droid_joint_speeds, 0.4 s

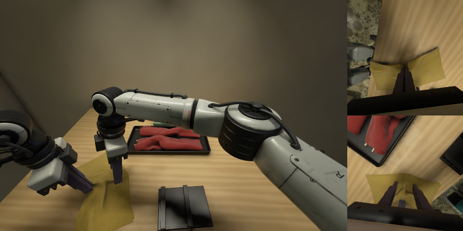R joints 92 -17 -90 56 99 -83 -47, 419 193 46, -9 15 -98, -86 -51 0, 52. L joints 83 75 -83 126 -88 80 169, 374 269 35, 8 -18 -98, 88 47 -1, 2. Torso joints 316. Base. Head 0 34. Camera 158 0 454, 82 0 -57, 0 -100 0

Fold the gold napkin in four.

[-0.01, 0.01, 0.02, -0.01, 0.01, 0.00, -0.02, 0.57, 0.02, 0.00, 0.02, 0.01, 0.02, 0.03, 0.02, 0.99, 0.000, 0.000, 0.000, 0.000, 0.00, 0.00]
